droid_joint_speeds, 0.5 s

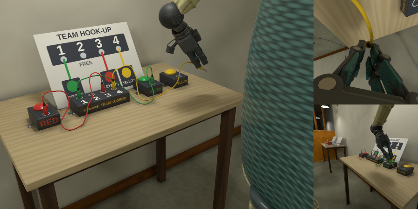R joints 131 20 39 120 -73 -83 24, 596 -184 161, -4 -61 -79, 79 -50 35, 13. Torso joints 589. Camera -206 616 513, 73 -53 -43, -60 -80 -1

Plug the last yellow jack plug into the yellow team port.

[0.05, 0.23, 0.01, -0.09, -0.04, 0.28, 0.33, 1.00, -0.001]
